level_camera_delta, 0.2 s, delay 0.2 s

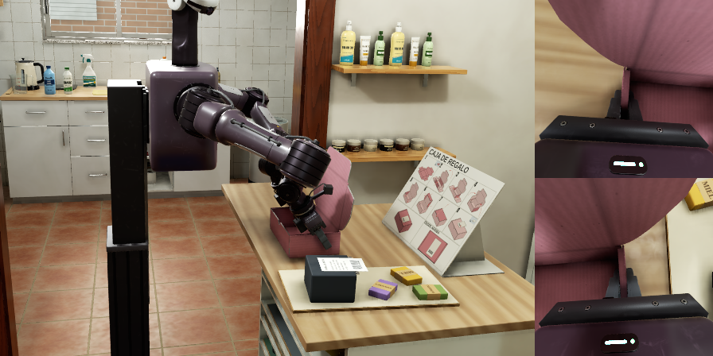R 192 663 1588, 53 84 13, 23 0 -97, 9. L 140 663 1807, 53 84 13, 23 0 -97, 9. Base. Camera 1583, 1 29 96, 100 -4 0

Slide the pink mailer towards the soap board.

R499500500500500500497 L499500501500500500497 B509463500
